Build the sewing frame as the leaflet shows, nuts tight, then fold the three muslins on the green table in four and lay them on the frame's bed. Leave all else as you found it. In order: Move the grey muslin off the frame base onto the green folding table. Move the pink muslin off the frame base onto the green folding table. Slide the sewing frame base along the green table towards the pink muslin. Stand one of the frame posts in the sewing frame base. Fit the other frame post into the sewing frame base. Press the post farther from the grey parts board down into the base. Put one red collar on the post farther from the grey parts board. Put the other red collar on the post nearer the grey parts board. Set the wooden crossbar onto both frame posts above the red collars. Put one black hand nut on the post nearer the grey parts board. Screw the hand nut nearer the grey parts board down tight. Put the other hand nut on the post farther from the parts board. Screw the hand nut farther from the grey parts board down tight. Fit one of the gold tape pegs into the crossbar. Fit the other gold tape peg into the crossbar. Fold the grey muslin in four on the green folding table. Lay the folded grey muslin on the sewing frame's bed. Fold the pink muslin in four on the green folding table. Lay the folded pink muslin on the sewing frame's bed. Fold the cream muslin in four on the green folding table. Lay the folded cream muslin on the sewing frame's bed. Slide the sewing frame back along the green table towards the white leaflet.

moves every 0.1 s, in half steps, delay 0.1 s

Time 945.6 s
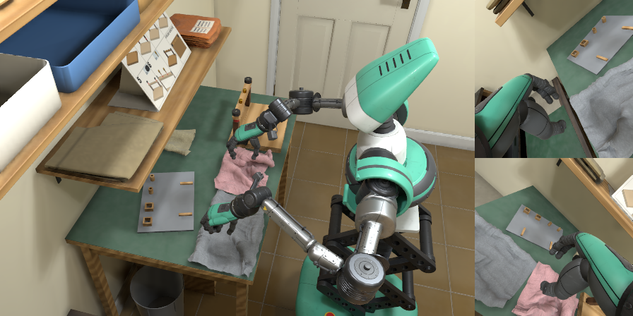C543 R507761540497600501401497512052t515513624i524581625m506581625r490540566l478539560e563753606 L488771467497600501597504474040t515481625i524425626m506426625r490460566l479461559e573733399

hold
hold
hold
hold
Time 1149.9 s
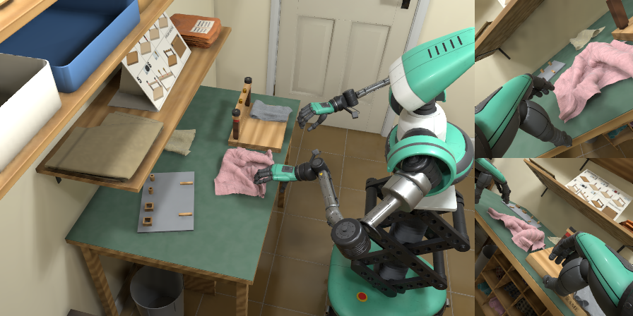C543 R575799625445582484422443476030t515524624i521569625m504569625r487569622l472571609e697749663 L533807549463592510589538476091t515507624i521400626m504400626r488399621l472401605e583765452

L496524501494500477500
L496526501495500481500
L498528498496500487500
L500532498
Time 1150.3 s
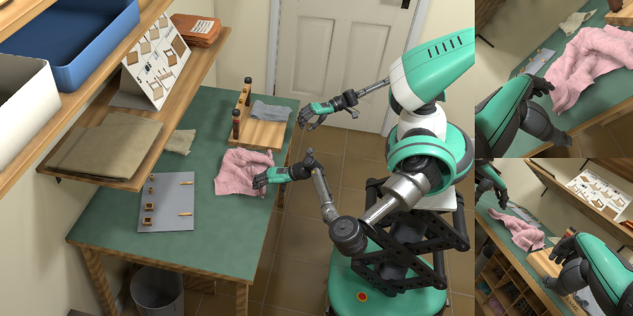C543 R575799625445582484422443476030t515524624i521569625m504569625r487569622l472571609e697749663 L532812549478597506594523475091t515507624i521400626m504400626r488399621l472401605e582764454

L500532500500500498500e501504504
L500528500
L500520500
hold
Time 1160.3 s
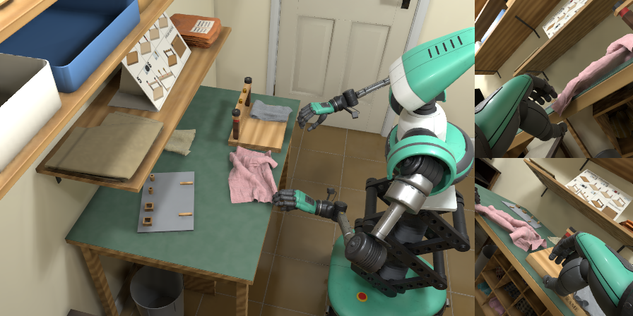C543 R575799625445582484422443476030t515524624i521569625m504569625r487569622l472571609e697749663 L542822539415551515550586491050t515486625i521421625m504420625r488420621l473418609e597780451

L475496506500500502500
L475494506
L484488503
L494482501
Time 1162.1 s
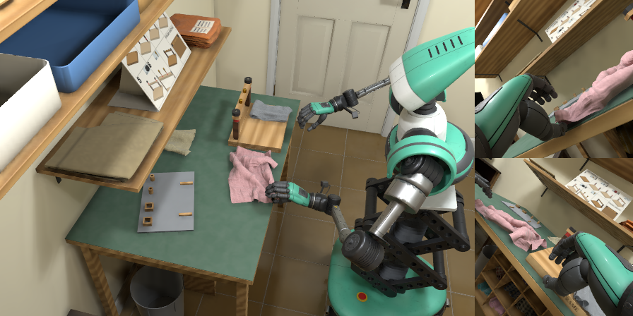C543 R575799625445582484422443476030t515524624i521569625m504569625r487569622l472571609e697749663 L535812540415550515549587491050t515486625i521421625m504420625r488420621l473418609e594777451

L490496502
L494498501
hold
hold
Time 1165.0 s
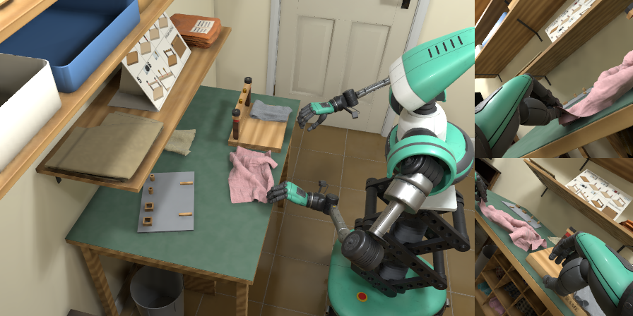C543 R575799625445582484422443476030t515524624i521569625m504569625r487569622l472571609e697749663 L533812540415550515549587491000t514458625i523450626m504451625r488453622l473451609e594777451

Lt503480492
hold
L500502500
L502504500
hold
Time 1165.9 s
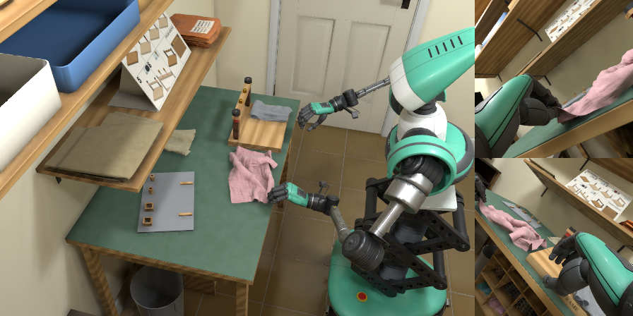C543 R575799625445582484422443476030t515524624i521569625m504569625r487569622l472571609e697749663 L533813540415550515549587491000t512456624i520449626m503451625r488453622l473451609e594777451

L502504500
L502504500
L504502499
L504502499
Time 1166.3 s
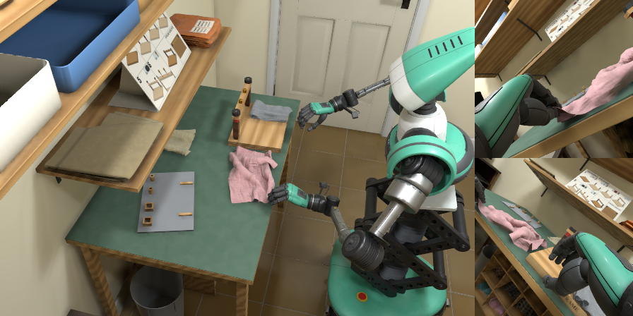C543 R575799625445582484422443476030t515524624i521569625m504569625r487569622l472571609e697749663 L534814540415550515549587491000t512456624i520449626m503451625r488453622l473451609e594777451

L504504499
hold
L502504500
L502504500
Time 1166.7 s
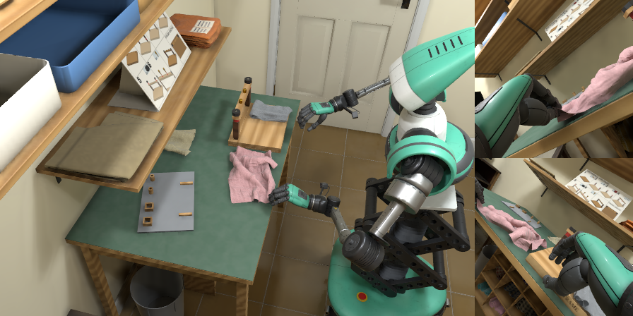C543 R575799625445582484422443476030t515524624i521569625m504569625r487569622l472571609e697749663 L534815539415550515549587491000t512456624i520449626m503451625r488453622l473451609e594778451

L504504499
L504502499
L504502499
L504504499
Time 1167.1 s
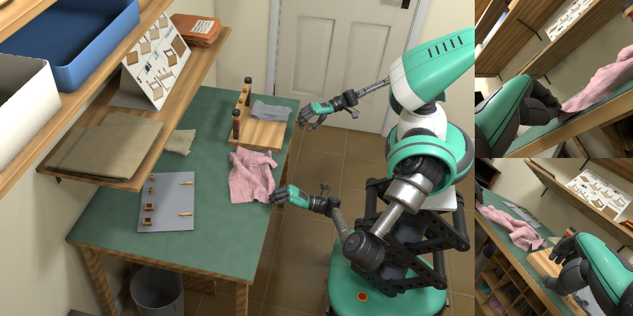C543 R575799625445582484422443476030t515524624i521569625m504569625r487569622l472571609e697749663 L535815539415550515549587491000t512456624i520449626m503451625r488453622l473451609e595778451

hold
L502502500
hold
hold
L501496496500502498500
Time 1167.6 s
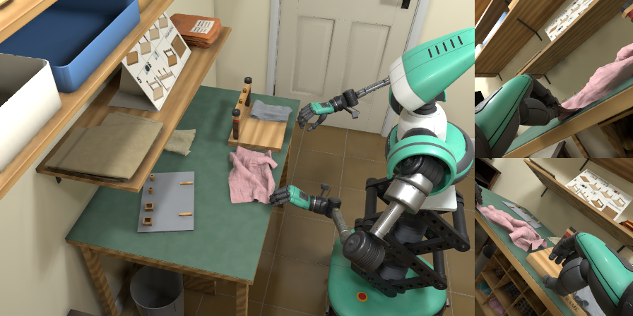C543 R575799625445582484422443476030t515524624i521569625m504569625r487569622l472571609e697749663 L536816539415550515549587491000t512456624i520449626m503451625r488453622l473451609e595778451

L502492489500504498500
L505488483499508496500
L506486477499510494500
L508482472499512492500
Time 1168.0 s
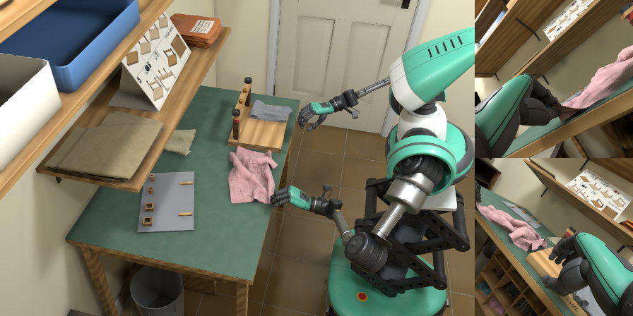C543 R575799625445582484422443476030t515524624i521569625m504569625r487569622l472571609e697749663 L536815537417552518551585489000t512456624i520449626m503451625r488453622l473451609e595776448

L507480468499514492500
L507482466497514492500
L507486466497514492500
L504490465499512492500
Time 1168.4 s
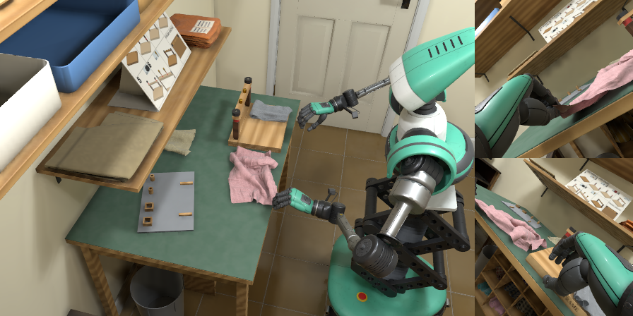C543 R575799625445582484422443476030t515524624i521569625m504569625r487569622l472571609e697749663 L538811531422557525554582482000t512456624i520449626m503451625r488453622l473451609e598767439

L502492465499512492500
L502494465497512494500
L502494463497510494500
L502496463497510494500
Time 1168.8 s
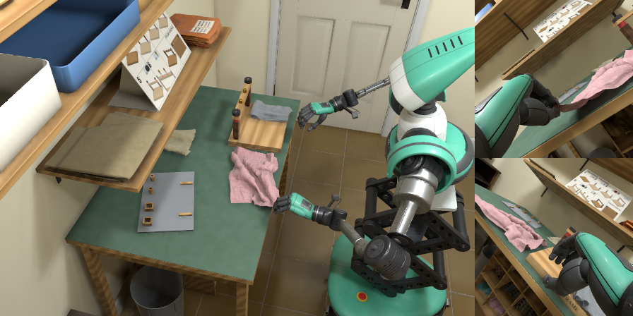C543 R575799625445582484422443476030t515524624i521569625m504569625r487569622l472571609e697749663 L539810524427561530556579476000t512456624i520449626m503451625r488453622l473451609e603758431

L500496462497510494500
L500496462497510494500
L500496462499510494500
L498498462499510494500
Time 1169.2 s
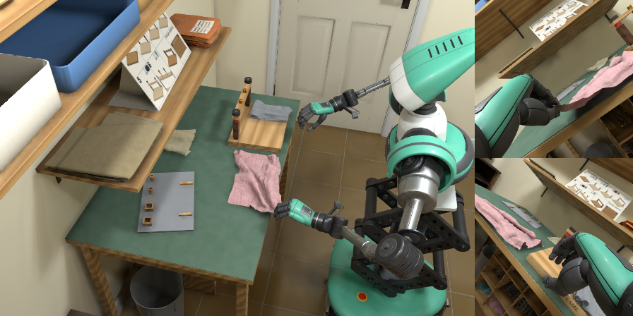C543 R575799625445582484422443476030t515524624i521569625m504569625r487569622l472571609e697749663 L539809516432565534558576471000t512456624i520449626m503451625r488453622l473451609e608750426

L496498462497510494500
L496498464497508496500
L494498464497508496500
L494500463497508496500
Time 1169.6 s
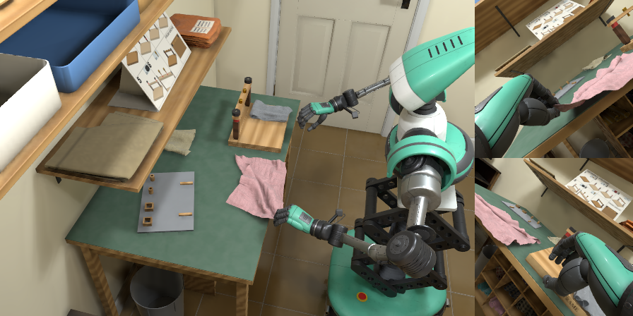C543 R575799625445582484422443476030t515524624i521569625m504569625r487569622l472571609e697749663 L538809509436567538558574466000t512456624i520449626m503451625r488453622l473451609e612742423

L494500463497508496500
L494500463497508496500
L494498464499508496500
L493498469500508498500
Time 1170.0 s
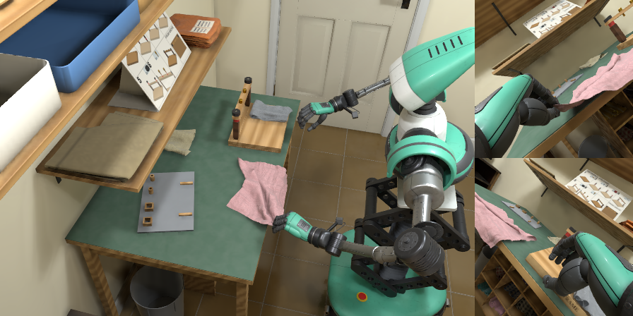C543 R575799625445582484422443476030t515524624i521569625m504569625r487569622l472571609e697749663 L537809501440570540558572461000t512456624i520449626m503451625r488453622l473451609e616737421

L493500473498508498500
L494500479
L495500485500504498500
L499500492
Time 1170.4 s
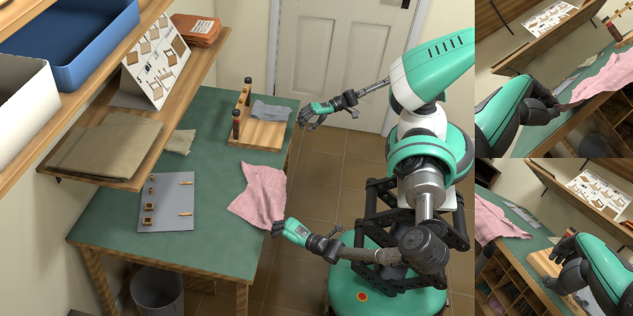C543 R575799625445582484422443476030t515524624i521569625m504569625r487569622l472571609e697749663 L536809496443571542557571458000t512456624i520449626m503451625r488453622l473451609e618734420

hold
hold
L500498500
hold
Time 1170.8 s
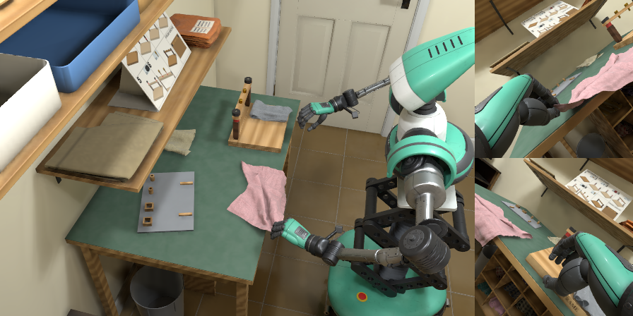C543 R575799625445582484422443476030t515524624i521569625m504569625r487569622l472571609e697749663 L536809495444571543557571457000t512456624i520449626m503451625r488453622l473451609e618734420

hold
hold
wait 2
Rr500501500l500501500
R497500492500502498500t500494500i500506500m500506500r500506500l500506500
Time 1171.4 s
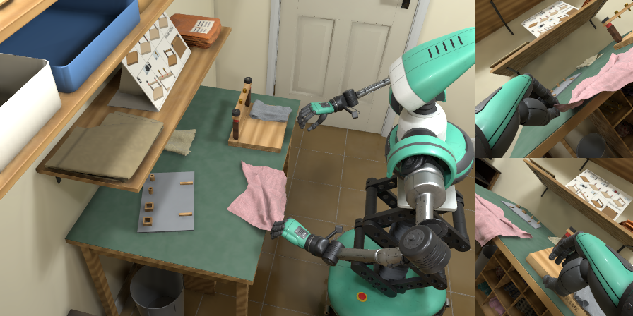C543 R575799625445582484422443476030t515524624i521569625m504569625r487569622l472571609e697749663 L536809495444571543557571458000t512456624i520449626m503451625r488453622l473451609e618734420

R493500483501504496500t500489500i500512500m500512500r500512500l501509500
R489498469501508494500t500484500i500516500m500516500r500513500l500516500
R485500460501512492500t500482500i500517500m500517500r500515500l500514500
R482500454501514492500t500481500i500517500m500518500r500518500l500514498
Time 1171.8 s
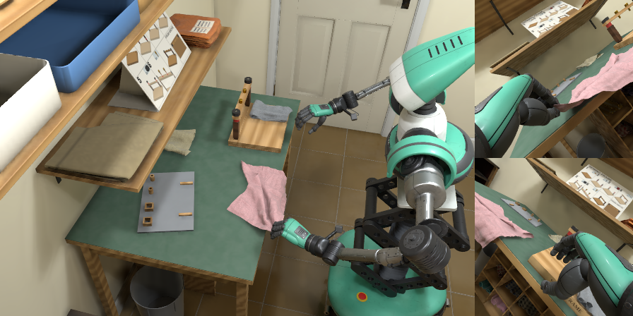C543 R573799621447584486419445479055t515512624i521583626m504583625r487582622l473585609e695750664 L536809495444571543557571458000t512456624i520449626m503451625r488453622l473451609e618734420

R482502452500514490500t500484500i500515500m500515500r500515499l500510496
R480502451500514490500r500511499l500509496e455554497
R479504449502516489500
R479506445502516488500
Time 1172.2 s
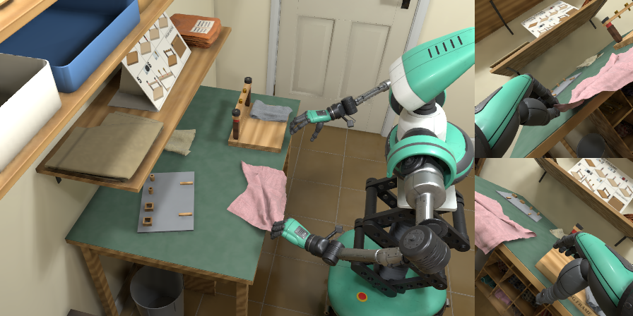C543 R570800612452587492413452488091t515493624i521600626m504600625r487599621l473596606e687758664 L536809495444571543557571457000t512456624i520449626m503451625r488453622l473451609e618734420

R479504445502514488500
R479506445500514488500
R479508447500514490500
R479508447500514490500
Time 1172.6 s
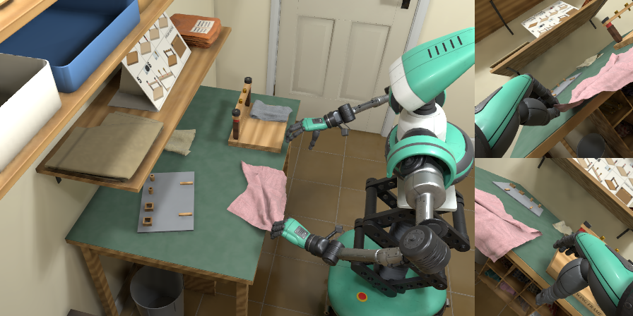C543 R566802601460591498409460498092t515493624i521601626m504600625r487600621l473599605e676778656 L536809495444571543557571457000t512456624i520449626m503451625r488453622l473451609e618734420

R479508447500514490500
R476510443500514490500
R474512441498514490500
R474516440498514490500
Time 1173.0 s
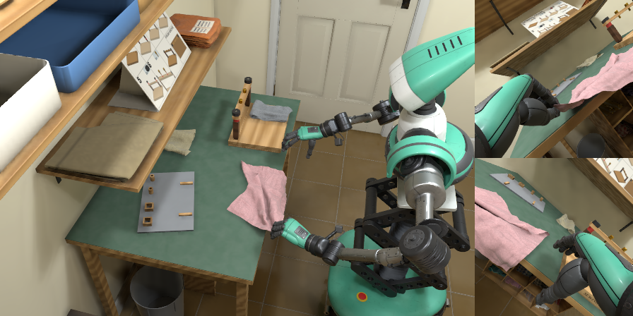C543 R561804590466594502406466507092t515493624i521600626m504600625r487600621l473599605e663792643 L536809495444571543557571457000t512456624i520449626m503451625r488453622l473451609e618734420

R476518439498514490500
R476520443498514490500e447522436
R480522451498514490500e454514443
R484524462498514490500
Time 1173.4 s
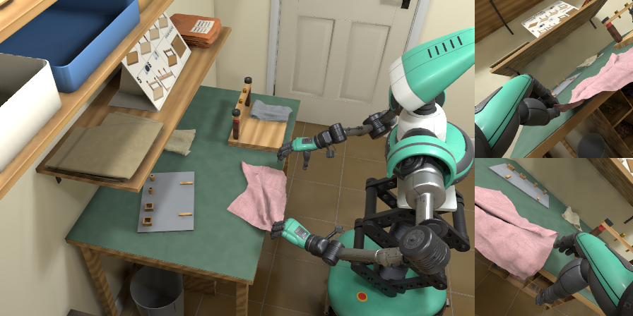C543 R556808578474596504405473517092t515493624i521600626m504600625r487600621l473599605e651799628 L536809495444571543557571458000t512456624i520449626m503451625r488453622l473451609e618734420

R487526472498514490500
R493532485
R497534494499504496500
R500532500
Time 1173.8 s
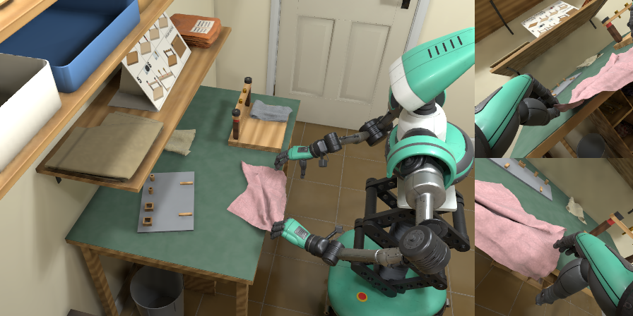C543 R554815573479598505405479525092t515493624i521600626m504600625r487600621l473599605e646801619 L536809495444571543557571458000t512456624i520449626m503451625r488453622l473451609e618734420

R500526500
R502516500
hold
hold
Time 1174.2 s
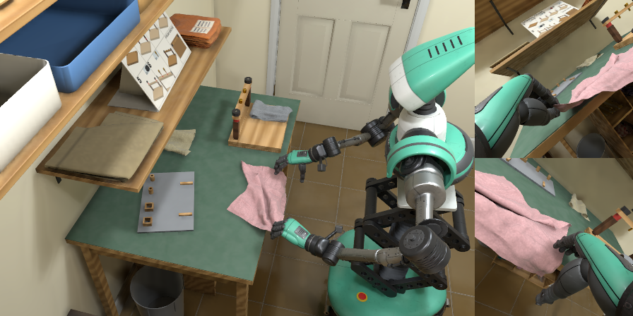C543 R554819573480598505405480525092t515493624i521600626m504600625r487600621l473599605e648802619 L536809495444571543557571458000t512456624i520449626m503451625r488453622l473451609e618734420

hold
R500504502
R500508500
R500510500
R500508500
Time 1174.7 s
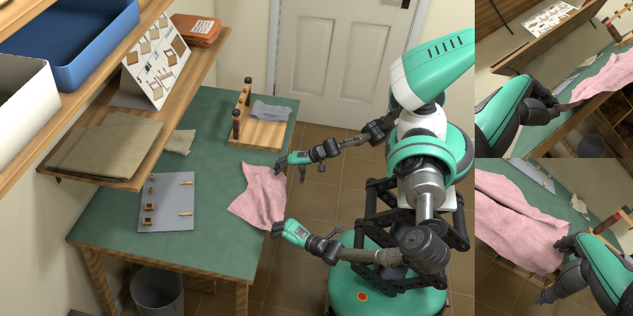C543 R554820573480598505405480525092t515493624i521600626m504600625r487600621l473599605e648802619 L536809495444571543557571458000t512456624i520449626m503451625r488453622l473451609e618734420

R500508500
R500508500
R500506500
hold
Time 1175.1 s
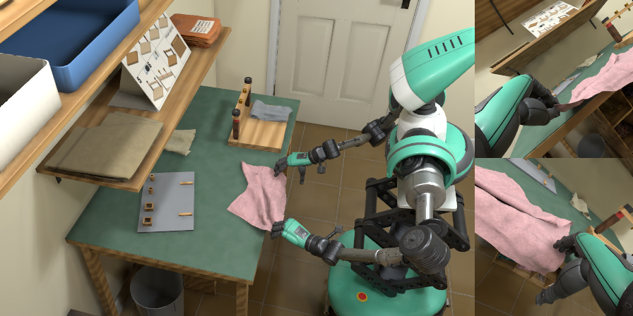C543 R554822573480598505405480525092t515493624i521600626m504600625r487600621l473599605e649802619 L536809495444571543557571458000t512456624i520449626m503451625r488453622l473451609e618734420

hold
R496502501
R490504504
R485502505
R481502505
